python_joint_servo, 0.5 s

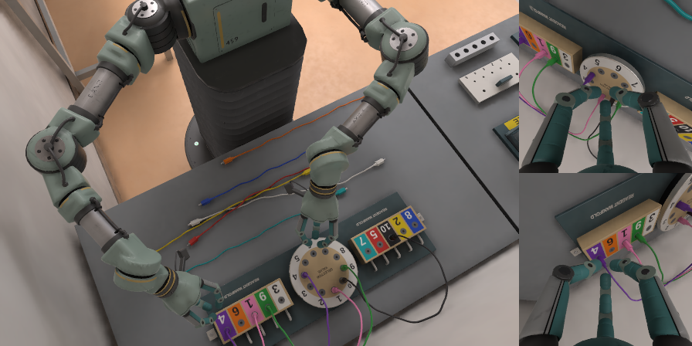R joints 94 58 -104 75 121 -52 -16, 657 -390 937, 52 32 -79, 59 53 60, 15, tips 0 -15 147, 13 8 147, -14 8 147. L joints 99 5 -112 82 86 -55 65, 634 -93 937, 50 -30 -81, -62 54 -57, 15, tips 0 15 146, 13 -8 147, -13 -8 147. Torso joints 342. Base. Camera 716 -299 1868, -30 17 -94, 48 88 0
right.servo_j([1.634, 1.014, -1.809, 1.309, 2.113, -0.900, -0.284])
right.gripper.move(0.015)
right.move_thumb(0.000, -0.015, 0.147)
right.move_index(0.013, 0.008, 0.147)
right.move_middle(-0.014, 0.008, 0.147)
left.servo_j([1.736, 0.093, -1.949, 1.426, 1.500, -0.968, 1.132])
left.gripper.move(0.015)
left.move_thumb(0.000, 0.015, 0.146)
left.move_index(0.013, -0.008, 0.147)
left.move_middle(-0.013, -0.008, 0.147)
torso.move(0.342)
base.move(0.000, 0.000, 0.000)

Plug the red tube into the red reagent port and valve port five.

right.servo_j([1.812, 0.985, -1.941, 1.503, 2.035, -1.273, -0.098])
right.gripper.move(0.014)
right.move_index(0.013, 0.009, 0.147)
left.servo_j([1.866, 0.165, -1.995, 1.555, 1.958, -1.267, 0.800])
left.move_middle(-0.014, -0.008, 0.147)
